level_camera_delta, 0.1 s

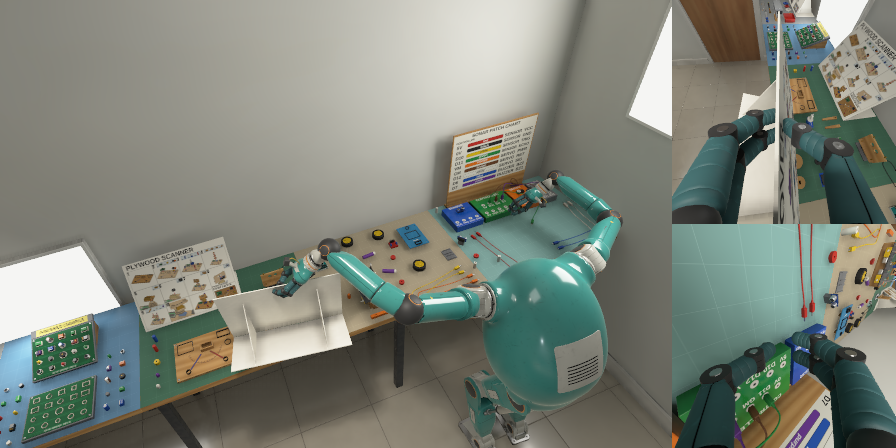R 735 1381 1587, -69 72 -10, -67 -68 -30, 18, tips 0 -18 145, 12 17 146, -12 17 147. L -284 1088 936, -78 62 -11, -16 -2 99, 0, tips 0 5 145, 12 -11 145, -12 -6 145. Base. Camera 2305, -6 66 75, 100 8 0

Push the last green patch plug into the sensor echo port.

R509503472455515497501t500501500i500500500m500500500 L501500500500500500500t500474483i500520490m500528481 B500500500
